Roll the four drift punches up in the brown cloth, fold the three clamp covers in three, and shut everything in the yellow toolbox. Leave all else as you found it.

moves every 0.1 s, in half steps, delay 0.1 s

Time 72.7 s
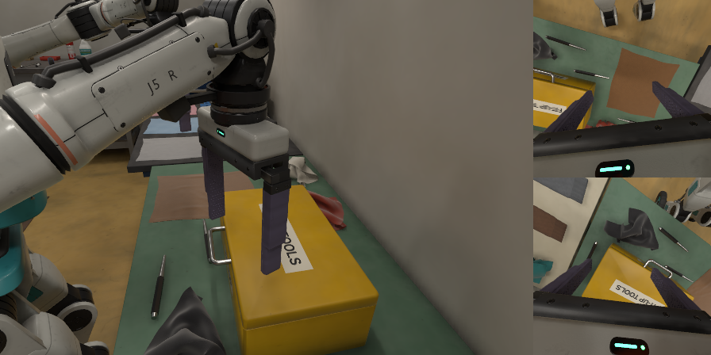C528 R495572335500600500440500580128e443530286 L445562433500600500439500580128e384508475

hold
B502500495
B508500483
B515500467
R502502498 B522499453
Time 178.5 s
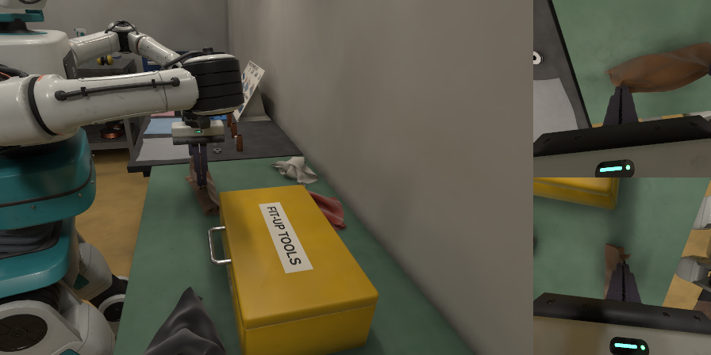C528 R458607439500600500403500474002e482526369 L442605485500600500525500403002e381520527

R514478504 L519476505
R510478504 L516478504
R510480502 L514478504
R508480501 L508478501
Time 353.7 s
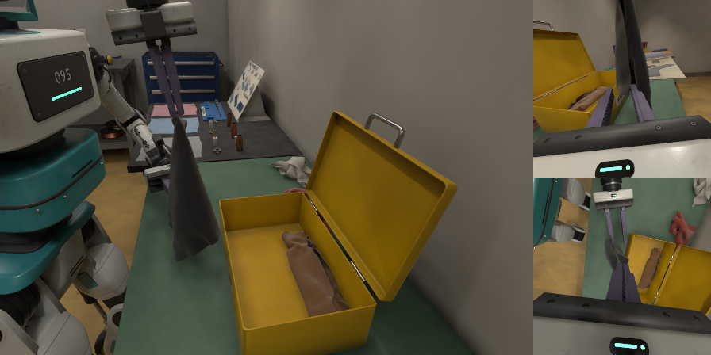C528 R460544389514599504594486531002e428473315 L463598395556505417417500444037e382587512

L513500482
L511500483
L510500487
L507500491
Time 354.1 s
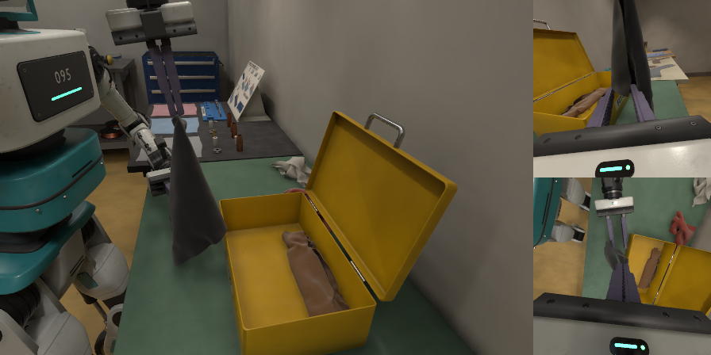C528 R460544389514599504594486531002e428473315 L466598391556505417417500444037e385590509

Le508500499
hold
hold
L500500500
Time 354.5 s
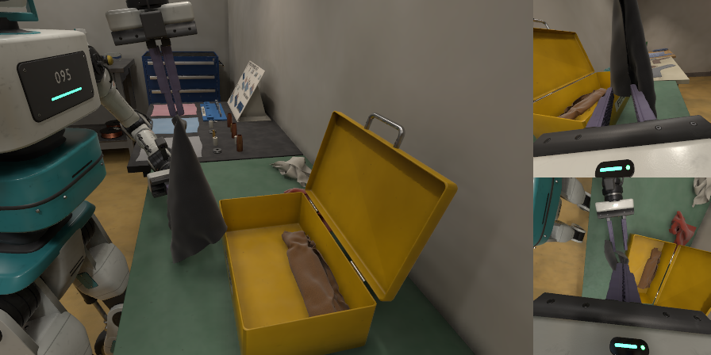C528 R460544389514599504594486531002e428473315 L467598390556505417417500444037e387591508

hold
hold
hold
hold
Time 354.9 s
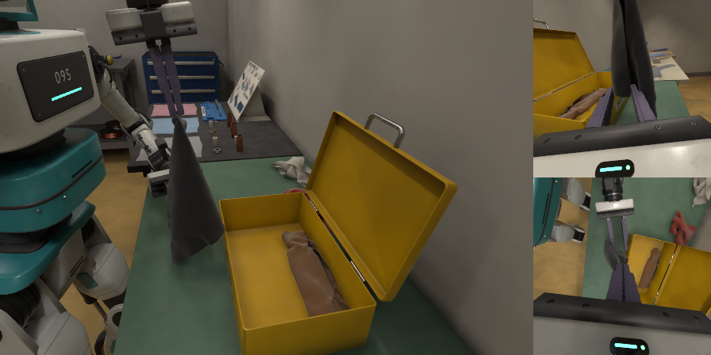C528 R460544389514599504594486531002e428473315 L467598390556505417417500444037e387591508

hold
hold
hold
hold
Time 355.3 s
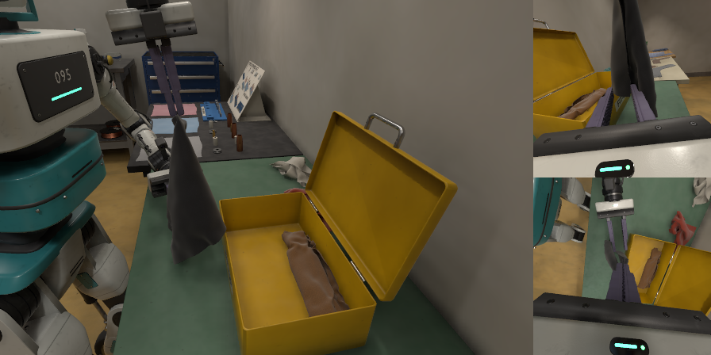C528 R460544389514599504594486531002e428473315 L467598390556505417417500444037e387591508

hold
hold
hold
hold
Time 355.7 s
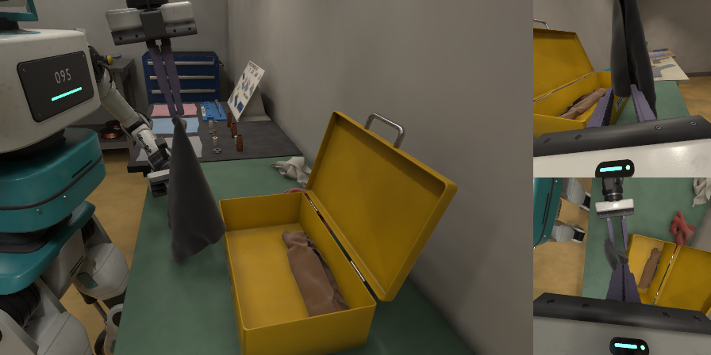C528 R460544389514599504594486531002e428473315 L467598390556505417417500444037e387591508

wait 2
L500500500500500500504
L498500498500500500510
L496500497
hold
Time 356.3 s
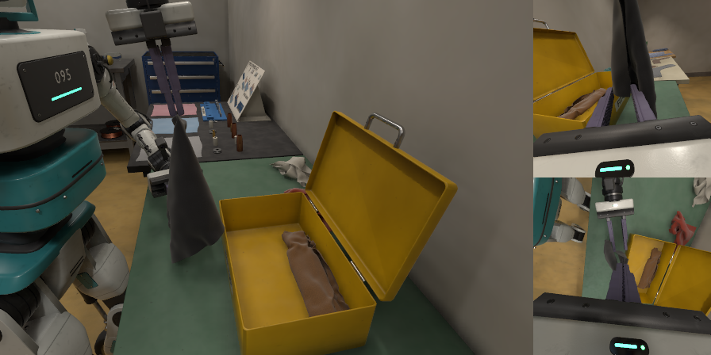C528 R460544389514599504594486531002e428473315 L466598390556505417417500444037e387591508

hold
hold
hold
hold
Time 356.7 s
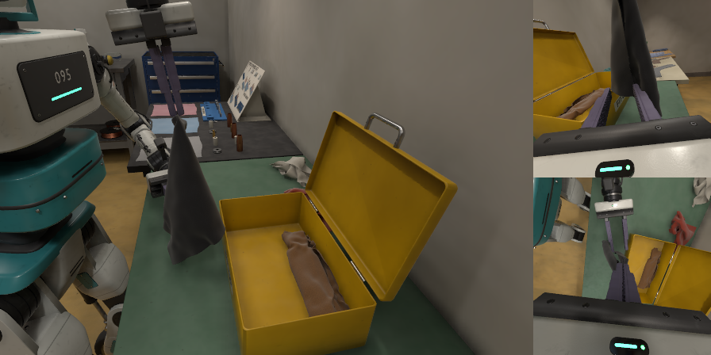C528 R460544389514599504594486531002e428473315 L466598390556505417417500444047e387591508

hold
hold
hold
hold
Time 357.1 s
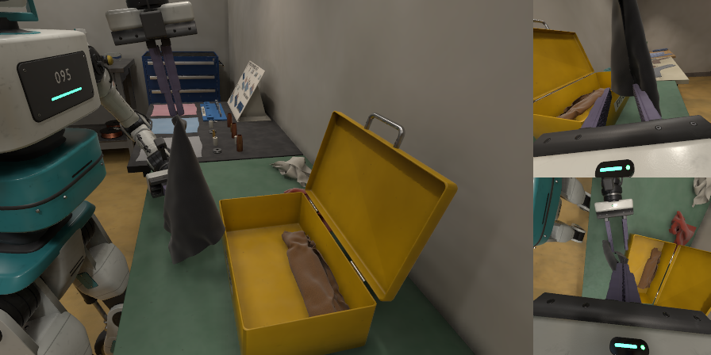C528 R460544389514599504594486531002e428473315 L466598390556505417417500444047e387591508

hold
hold
hold
hold
L495500503
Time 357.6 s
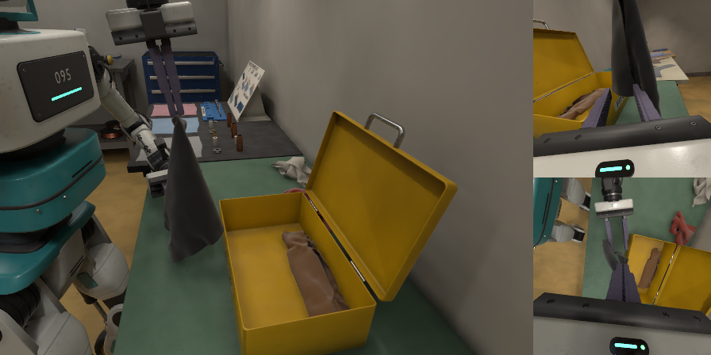C528 R460544389514599504594486531002e428473315 L466598390556505417417500444047e387591508

L493500509
L490500513
L487500516
L485500518
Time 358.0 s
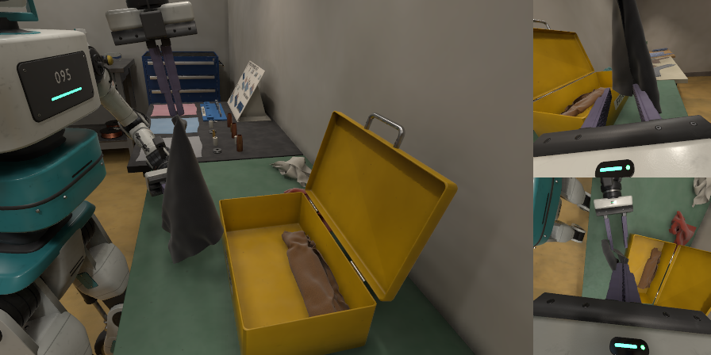C528 R460544389514599504594486531002e428473315 L464598392556505417417500444047e385590509

L487500518
L490500515
L492500511
L495500505
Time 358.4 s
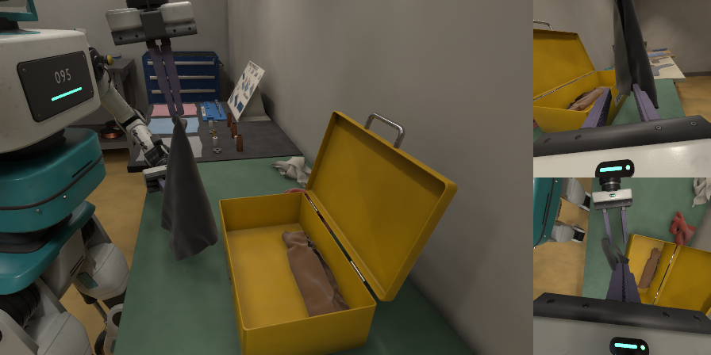C528 R460544389514599504594486531002e428473315 L462598395556505417417500444047e381587512

hold
hold
hold
hold
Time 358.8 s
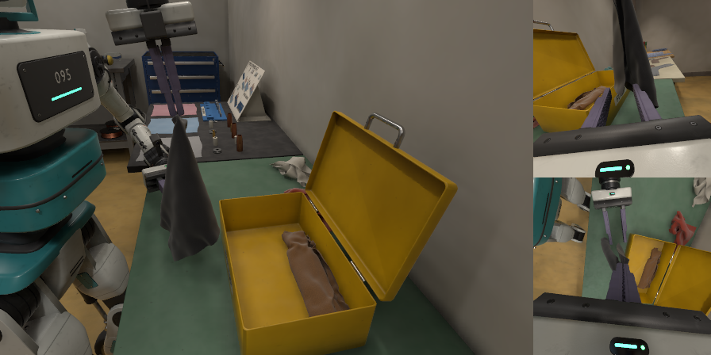C528 R460544389514599504594486531002e428473315 L461598396556505417417500444047e380587513

hold
hold
hold
hold
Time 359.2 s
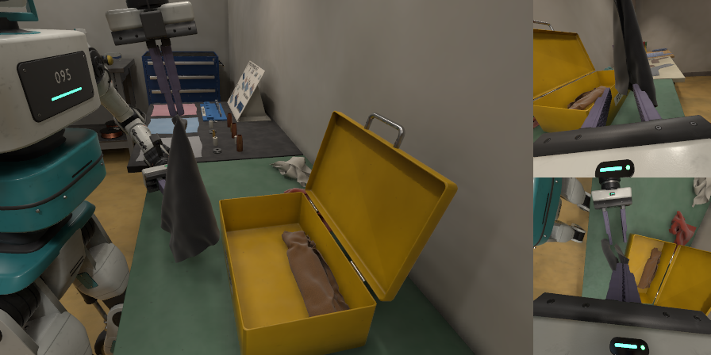C528 R460544389514599504594486531002e428473315 L461598396556505417417500444047e380587513

hold
hold
hold
hold
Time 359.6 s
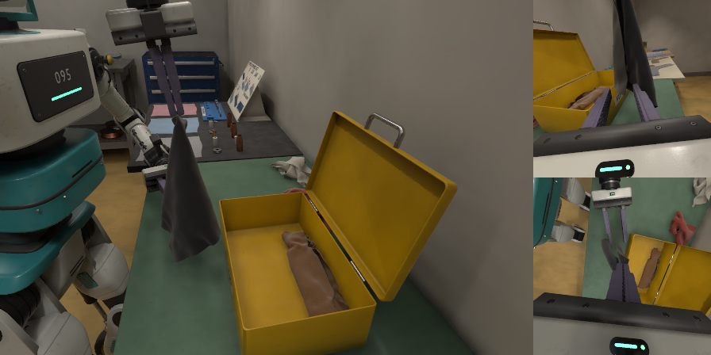C528 R460544389514599504594486531002e428473315 L461598396556505417417500444047e380587513

hold
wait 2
L505500497
L507500491
L510500485
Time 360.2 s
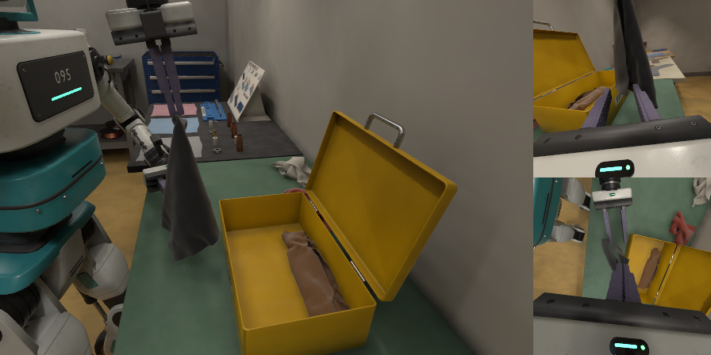C528 R460544389514599504594486531002e428473315 L462598395556505417417500444047e381587513

L513500484
L513500484
L513500482
L512500486
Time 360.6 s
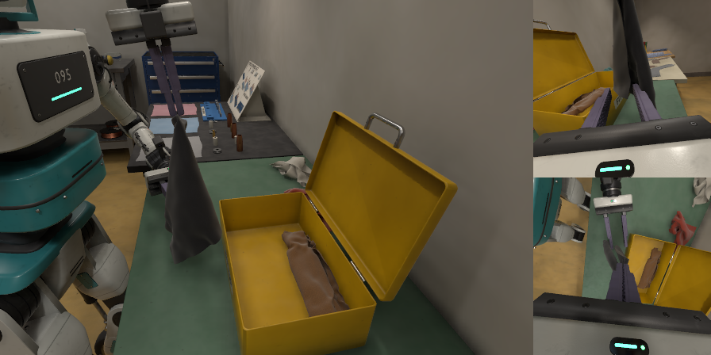C528 R460544389514599504594486531002e428473315 L464598392556505417417500444047e384589510

L507500491
L503500494
hold
hold
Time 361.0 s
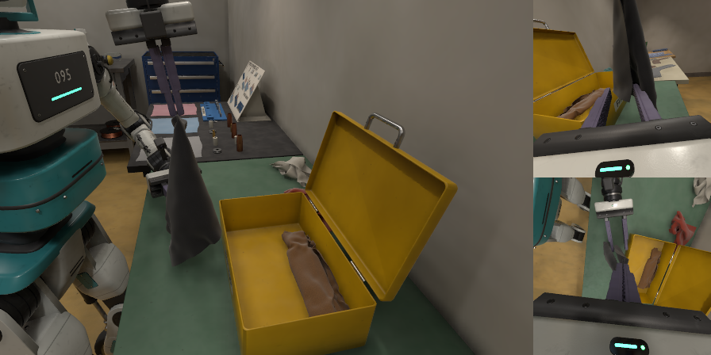C528 R460544389514599504594486531002e428473315 L466598390556505417417500444047e387591508

hold
hold
hold
hold
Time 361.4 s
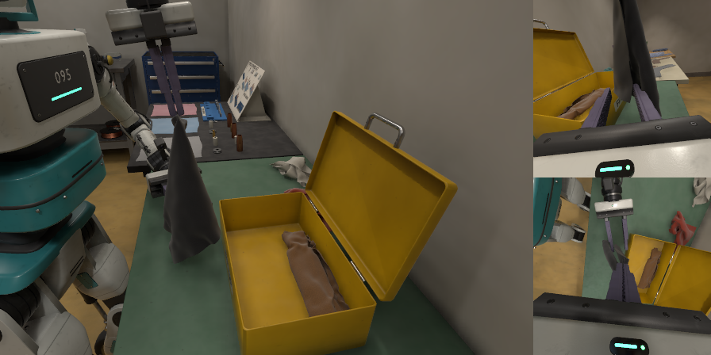C528 R460544389514599504594486531002e428473315 L466598390556505417417500444047e387591508

hold
hold
hold
hold
hold
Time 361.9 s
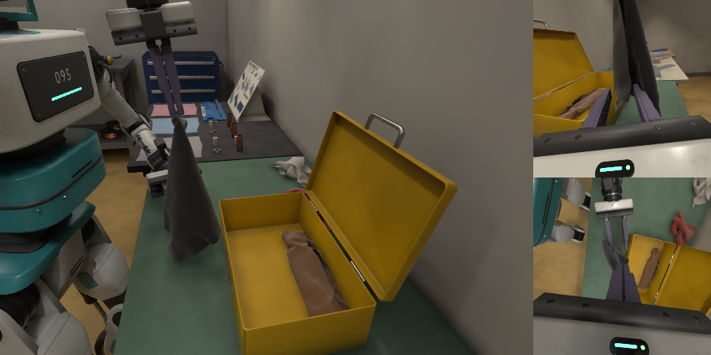C528 R460544389514599504594486531002e428473315 L466598390556505417417500444047e387591508

hold
L500500500500500500460
L500500500500500500460
L500500500500500500460
hold
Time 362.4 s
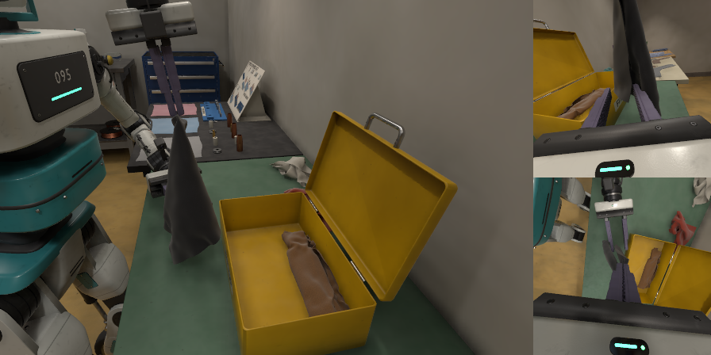C528 R460544389514599504594486531002e428473315 L466598390556505417417500444047e387591508

hold
L500500500500500500469
hold
hold
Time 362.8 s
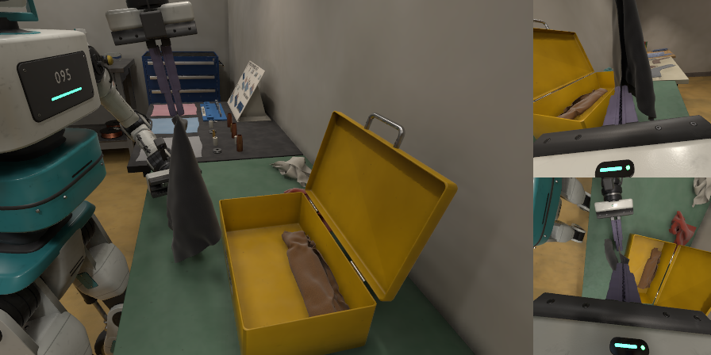C528 R460544389514599504594486531002e428473315 L466598390556505417417500444002e387591508

hold
hold
hold
hold
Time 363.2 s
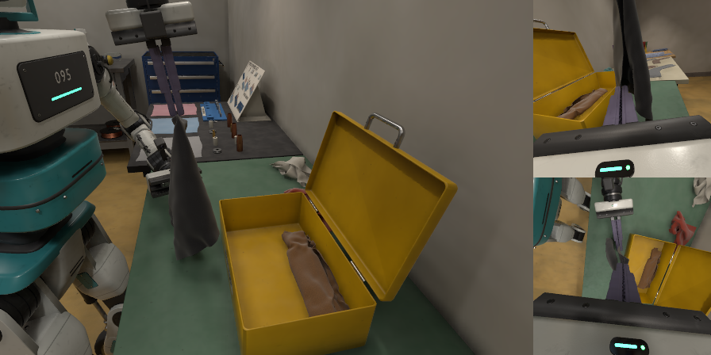C528 R460544389514599504594486531002e428473315 L466598390556505417417500444002e387591508

hold
hold
hold
hold
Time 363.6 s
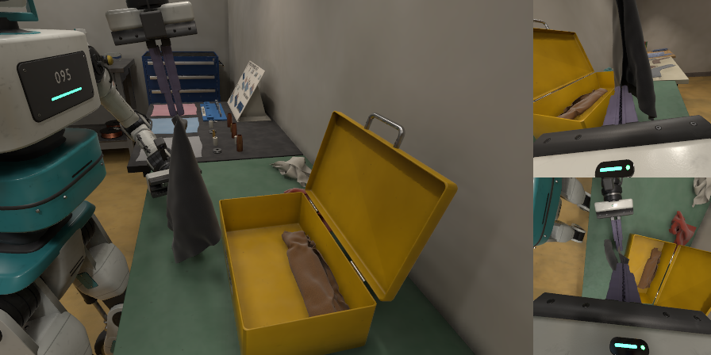C528 R460544389514599504594486531002e428473315 L466598390556505417417500444002e387591508

hold
hold
hold
hold
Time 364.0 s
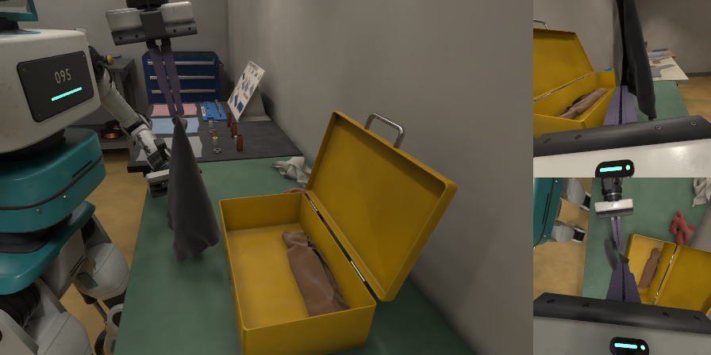C528 R460544389514599504594486531002e428473315 L466598390556505417417500444002e387591508

hold
hold
hold
hold
hold
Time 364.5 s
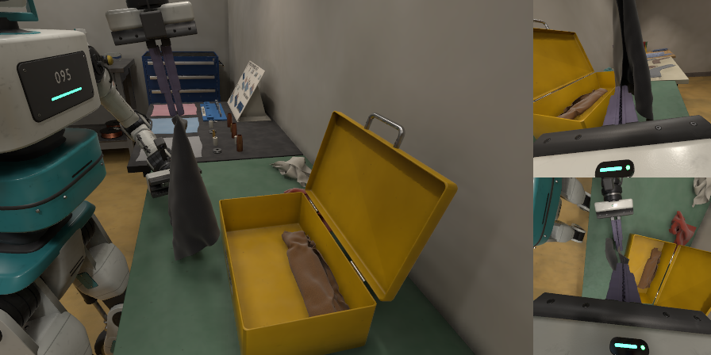C528 R460544389514599504594486531002e428473315 L466598390556505417417500444002e387591508

hold
hold
hold
hold
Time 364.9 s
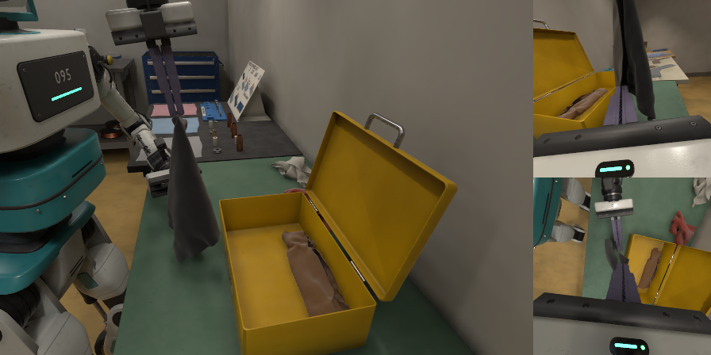C528 R460544389514599504594486531002e428473315 L466598390556505417417500444002e387591508

hold
hold
R504500488498496500500 L503498496504502501500
R508502475498492500500 L503496492512504504500
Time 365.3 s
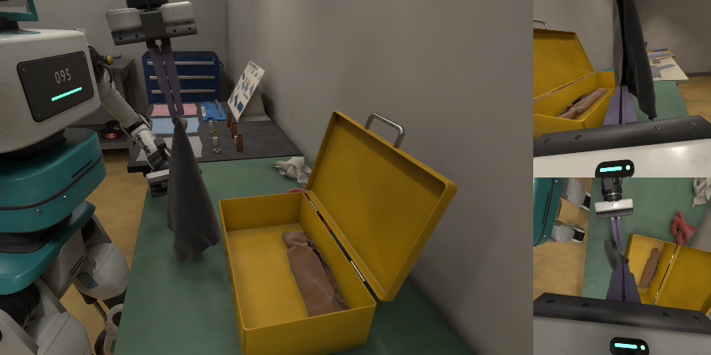C528 R460544389514599504594486531002e428473315 L466598390556505417417500444002e387591508

R512504459498490500500 L504494488517506505500
R516504450498486498500 L504492486523508506500
R517504444498480498500 L506490487527510508500
R517504442496478497500 L506490487529510511500
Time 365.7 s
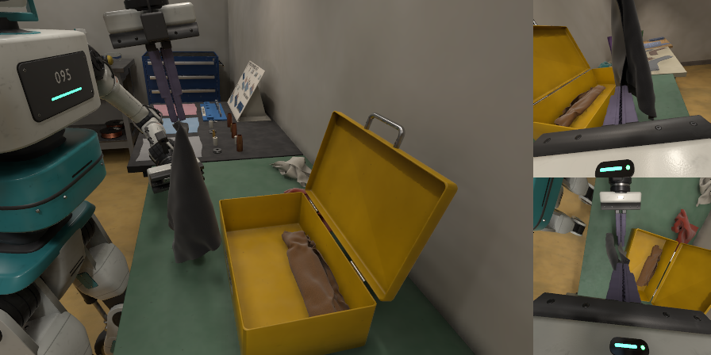C528 R463544381515599504591485539002e428476308 L467597387552517416415505448002e399585511

R517506442494478497500e489520454 L506488487529510509500
R517506444494478497500e489520456 L504486488529508509500e588434493
R516506448496476497500e488522458 L501486492529508509500e579436488
R514508452496474497500 L501484496527506508500e568440482
